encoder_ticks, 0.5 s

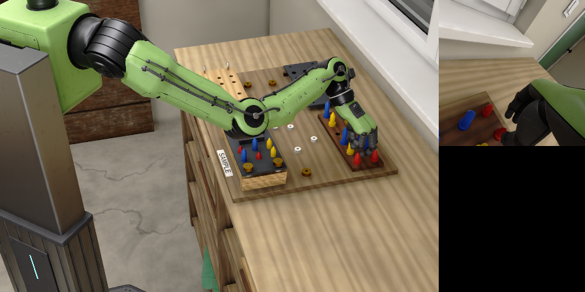R joints 29 44 63 -97 85, 460 -616 83, 0 0 -100, -32 -95 0, 22, tips 15 28 125, 24 65 125, 6 66 125, -10 40 66. Torso joints 815. Base. Camera -805 -963 1060, 68 42 -60, 50 -86 -4
2383,2545,2762,946,3014,22,15,28,125,24,65,125,6,66,125,-10,40,66,815,0,0,2048

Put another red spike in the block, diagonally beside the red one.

2360,2531,2736,1008,3007,22,15,28,125,24,65,125,6,66,125,-10,40,66,815,0,0,2048
